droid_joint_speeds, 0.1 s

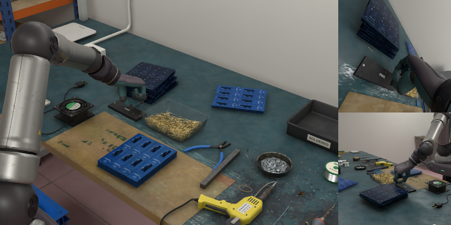R joints -34 44 -3 77 -52 49 66, 641 215 21, 2 -35 -94, 99 -14 7, 0, tips 18 40 107, 19 51 108, 7 45 62, -10 43 56, -22 41 51. Torso joints 475. Base. Camera -263 -746 821, 63 57 -53, 67 -74 -1

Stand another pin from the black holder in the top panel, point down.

[0.02, -0.09, 0.02, 0.00, 0.04, 0.06, -0.09, 1.00, 0.000, 0.000, 0.000, 0.000, 0.000, 0.000, 0.000, 0.000, 0.000, 0.000, 0.000, 0.000, 0.000, 0.000, 0.000, 0.000, 0.000, 0.000, 0.00]
